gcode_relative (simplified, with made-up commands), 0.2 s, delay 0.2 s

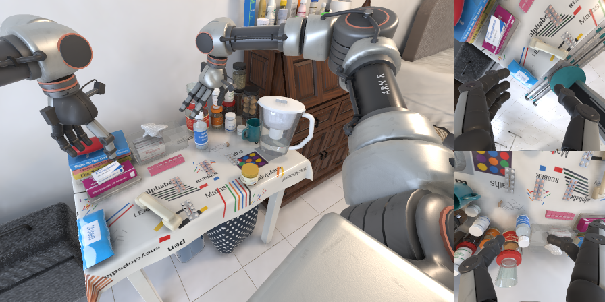R 659 -467 614, 17 10 -98, -9 99 9, 71, tips 0 -52 145, 23 98 133, 0 36 138, -23 101 131. L 617 -88 658, 0 0 -100, -88 -47 -1, 76, tips 0 52 145, 23 -41 147, 0 -41 147, -23 -41 147. Base. Camera 113 -57 993, 56 -51 -65, -67 -74 0

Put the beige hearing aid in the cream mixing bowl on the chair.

T1 G91 G1 X2.9 Y-20.1 Z-21.5 A0.0 B1.8 C-0.4 S42.3
T1 M100 (thumb) 0.0 5.9 -8.1
T1 M100 (middle) 0.0 -3.9 -0.6
T2 G91 G1 X-12.5 Y-16.6 Z-21.5 A0.1 B-0.1 C-17.5 S64.5
T2 M100 (thumb) 0.0 -0.1 -0.7
T2 M100 (index) 0.0 2.9 -0.5
T2 M100 (middle) 0.0 2.9 -0.5
T2 M100 (ring) 0.0 2.9 -0.5
